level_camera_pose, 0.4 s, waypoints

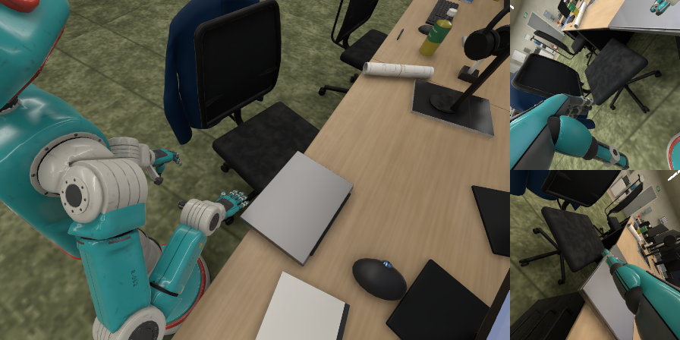R -42 609 273, 0 100 0, 55 0 83, 20, tips 37 69 49, 18 96 63, 2 101 67, -11 96 64, -26 82 55. L -195 575 374, -3 100 -4, -55 -5 -83, 63, tips 10 8 81, 14 -69 82, 3 -70 83, -8 -70 80, -19 -69 68. Camera 1414, 5 83 56, 100 -6 0
R489652318500600500555500583020t500500500i500500500m500500500r500500500l500500500 L451644344497600496445495417063t500500500i500500500m500500500r500500500l500500500

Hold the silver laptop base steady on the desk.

R490661318500600500555500583020r500499500 L451653344497600495445494417063
